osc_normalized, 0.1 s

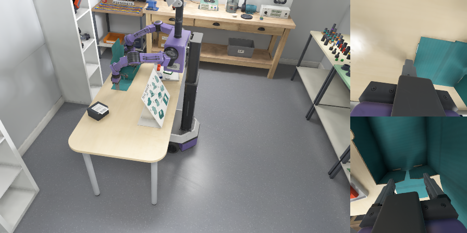R 536 -164 94, 0 0 -100, 100 4 0, 78. L 514 270 31, 0 0 -100, 4 -100 0, 0. Base. Camera -256 1954 1315, 11 -74 -66, -98 -19 6

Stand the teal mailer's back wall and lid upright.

[0.000, 0.000, 0.000, 0.000, 0.000, 0.000, -0.70, 0.003, 0.001, -0.003, 0.000, 0.000, 0.000, 1.00, 0.000, 0.000, 0.000]
